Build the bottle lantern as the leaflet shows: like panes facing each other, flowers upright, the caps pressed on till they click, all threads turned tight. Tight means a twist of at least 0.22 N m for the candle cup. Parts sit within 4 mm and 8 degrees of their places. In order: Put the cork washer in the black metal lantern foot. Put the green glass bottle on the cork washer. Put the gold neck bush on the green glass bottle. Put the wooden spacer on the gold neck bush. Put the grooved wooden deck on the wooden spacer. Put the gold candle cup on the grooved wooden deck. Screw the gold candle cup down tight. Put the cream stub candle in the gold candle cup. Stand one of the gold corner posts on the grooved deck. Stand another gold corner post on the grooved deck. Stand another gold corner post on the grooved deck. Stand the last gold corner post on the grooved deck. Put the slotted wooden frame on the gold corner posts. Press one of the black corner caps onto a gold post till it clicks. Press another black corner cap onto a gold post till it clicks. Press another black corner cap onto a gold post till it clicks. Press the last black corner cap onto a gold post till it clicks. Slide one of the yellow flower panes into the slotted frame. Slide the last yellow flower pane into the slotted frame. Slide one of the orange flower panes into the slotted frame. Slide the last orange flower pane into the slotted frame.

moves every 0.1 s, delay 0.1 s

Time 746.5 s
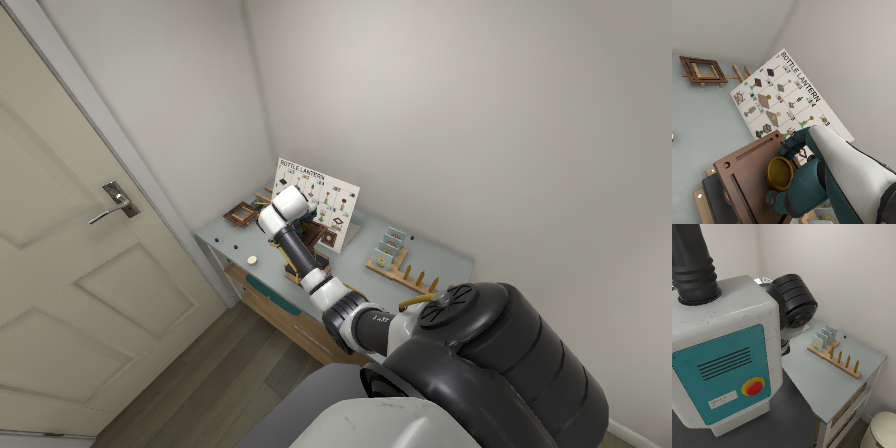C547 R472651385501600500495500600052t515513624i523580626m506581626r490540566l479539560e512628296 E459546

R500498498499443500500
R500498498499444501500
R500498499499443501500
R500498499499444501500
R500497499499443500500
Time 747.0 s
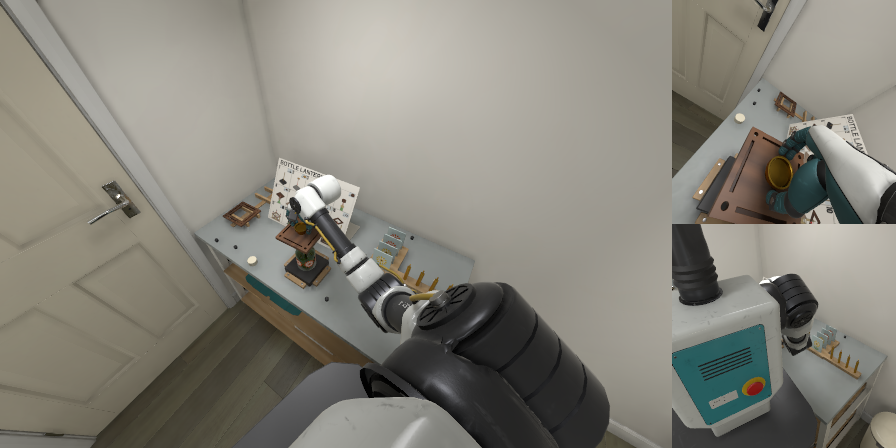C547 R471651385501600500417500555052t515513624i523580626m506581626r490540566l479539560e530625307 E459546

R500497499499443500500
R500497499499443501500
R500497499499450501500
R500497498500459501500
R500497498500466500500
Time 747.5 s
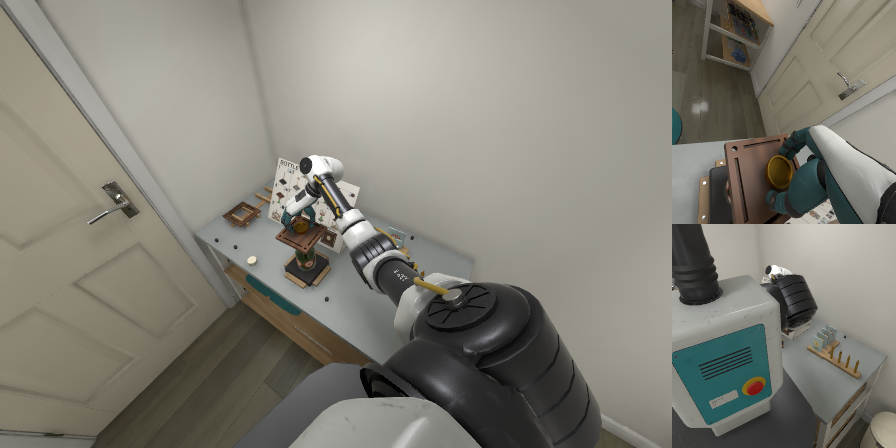C547 R471651385500600500405500468052t515513624i523580626m506581626r490540566l479539560e522609323 E459546

R501498498500471500500
R500497498500481500500
hold
hold
hold
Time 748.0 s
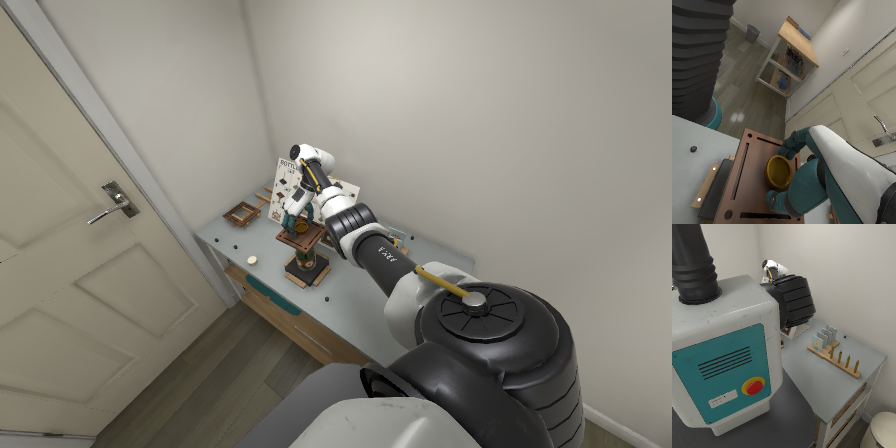C547 R471651385499600500425499434052t515513624i523580626m506581626r490540566l479539560e510595329 E459546

hold
Rt500501500i500499500m500498500
Rt500505500i500495500m500495500
Rm500494500
Rt500505500i500495500m500494500
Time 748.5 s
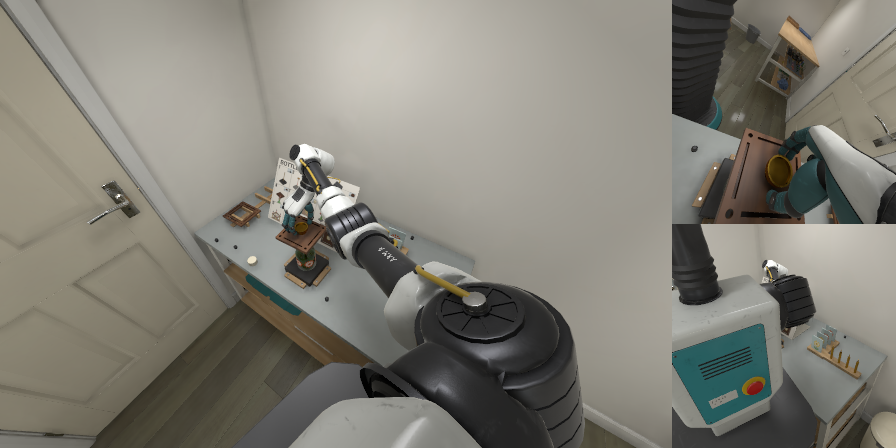C547 R472651385500600500425500434049t515514625i523579626m506579626r490540566l479539560e510595329 E459546

Rt500504500i501500500m500494500
Rt500504500m500499500
Rt500501499i500498499m500498499
Rt501515497i499491498m500492497r500500498l500501498
Rt502527493i498485497m499484495r500500497l501500497
Rt503534489i498481496m499481493l501500497
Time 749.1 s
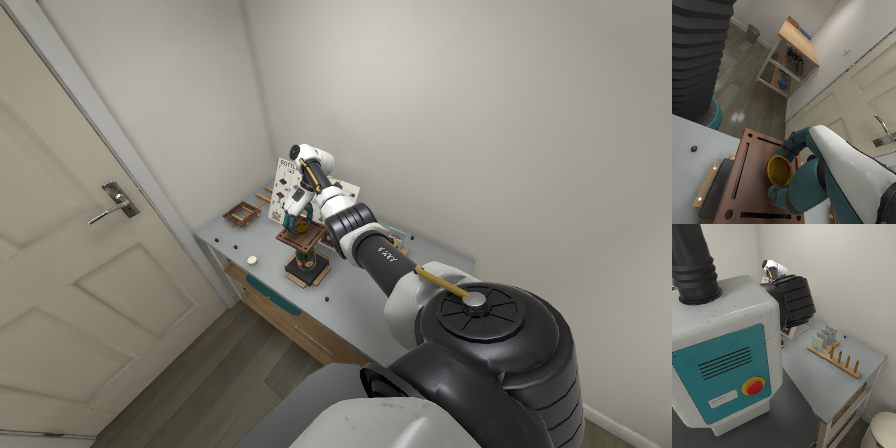C547 R472651385500600500425500434039t515520624i524575625m506574625r490540565l478539559e510595329 E459546

Ri498482496r500500497l501501497
R500498498500507500500t502530491i498484497m500483495r500500497l501500497
R500498498500518500500t502523494i498487498m501487496r500500497l500500498
R500498498501528500500r500500497l500500498
R501498498501535500500t502527492i498485497m500485495r500500497l500500498
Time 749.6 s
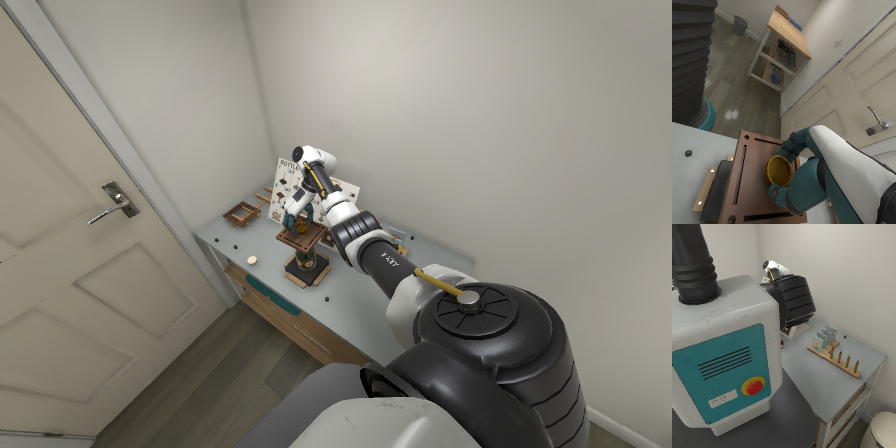C547 R472651385500600500417500445038t515521624i524574625m506573625r491540560l479539555e513599327 E459546

R501498498500539500500t503531490i498483496m499483494l500501498
R500498498500543500500t503534488i498482495m499481493r499501498l500501498
R500498498500544500500
R499498498500544500500t503532489i498483496m500482494l500501499
R499498498500543500500t502524494i498487498m500487496r500501499l500501499
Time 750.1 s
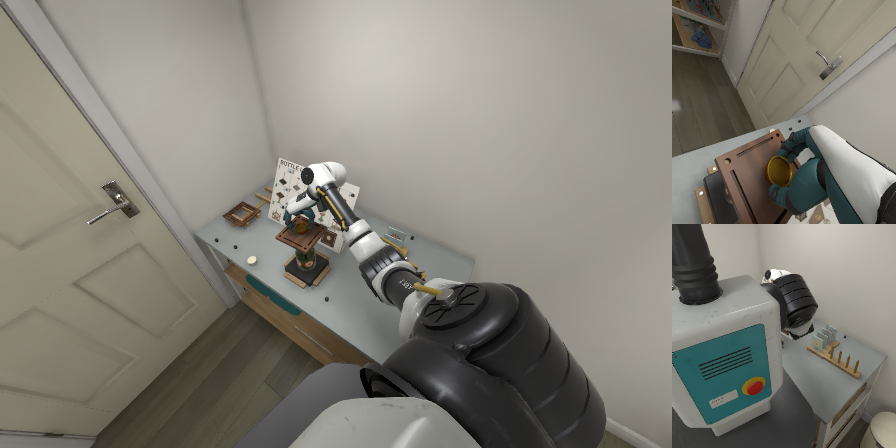C547 R472651385500600500400500508037t514521624i525574625m505573625r490541557l479541552e529616317 E459546

R499498499500543500500
R499498499501544500500t503526492m500486495r500502499
R499498499501544500500i498487497
R499498499500544500500t504529492i498486497
R499498499500544500500t504532490i497485496m500484495
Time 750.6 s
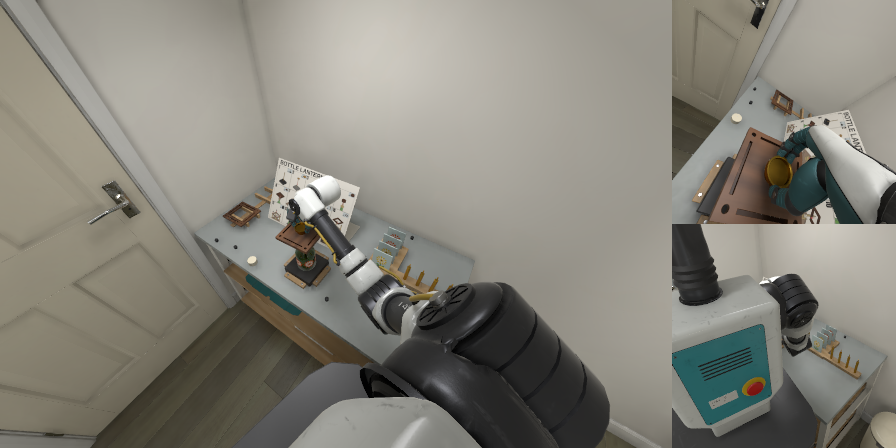C547 R471651385500600500431500572038t514520624i525573626m506572625r490542556l478542551e528626305 E459546

R499498499500543499500t505535488i497483496m500483494
R499498499500543499500
R499498499500543499500
R499498499500544499500
R499499499500544499500
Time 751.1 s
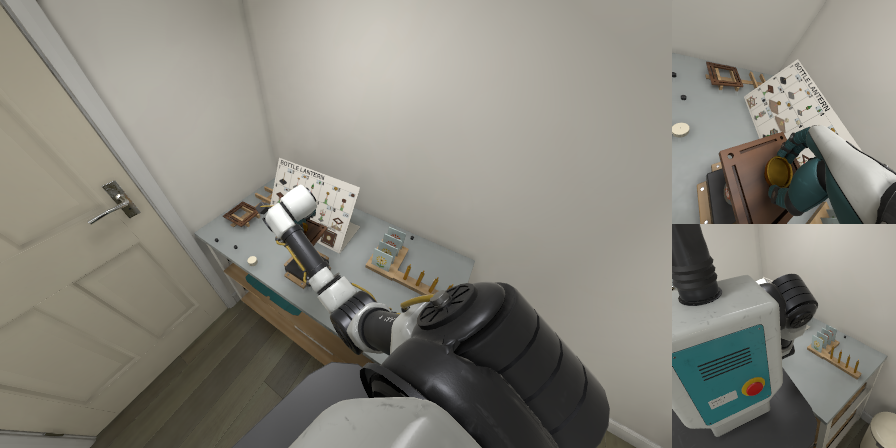C547 R472651385500600500495500600037t515520624i524573625m506572625r490543556l478542551e514629296 E459546

R499498500500544499500
R499498500500544500500
R499498500500544500500
R499498500499544500500
R499498500499544499500
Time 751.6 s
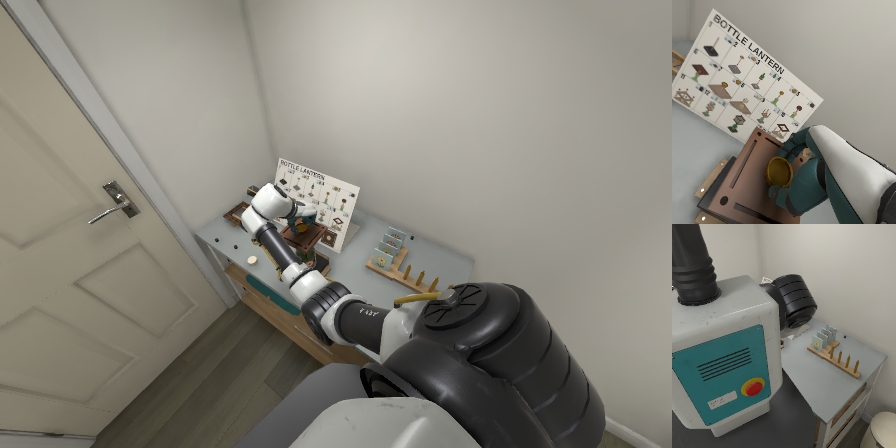C547 R472651385499600501562500578037t514520624i524573625m506572625r490543556l478542551e499622298 E459546

R500498500499544499500
R500498500499544500500
R500498500499543500500
R500498499499531500500
hold
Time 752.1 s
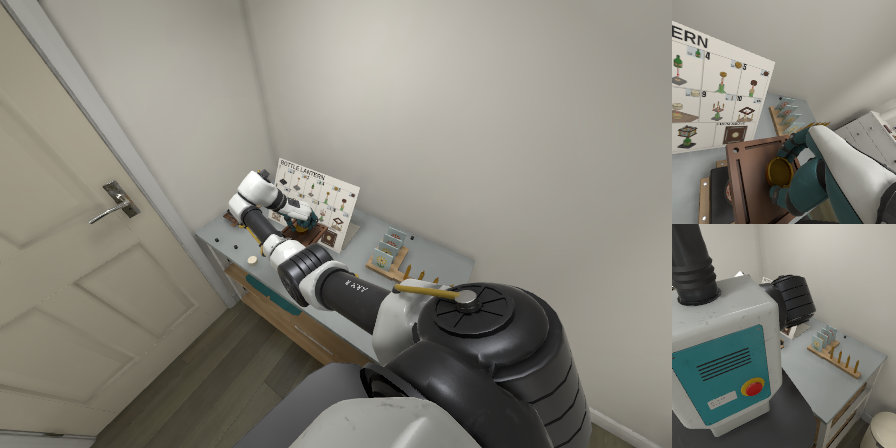C547 R472651386500600500598500519037t512520624i524573625m506573625r490543556l478542551e488606310 E459546

hold
R501498499500501500500t508535488
hold
hold
hold
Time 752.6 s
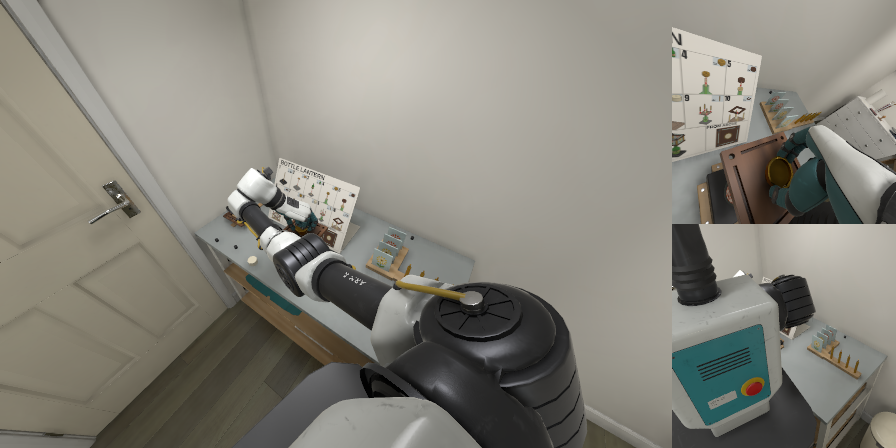C547 R472651385500600501599500511037t514520624i524573625m506572625r490543556l478542551e486601313 E459546

Rt504522495i499490498m500489497
Rt501504500i500498500m500498500
Rt500498500i500502500m500502500
Rt500497500i500504500m500504500
Rt501493500i500508500m500508500r500499501l500499501
R500498498t502493500i500506500m500508500r500497503l501498503
Rt502496500m501504500r500498506l501498505
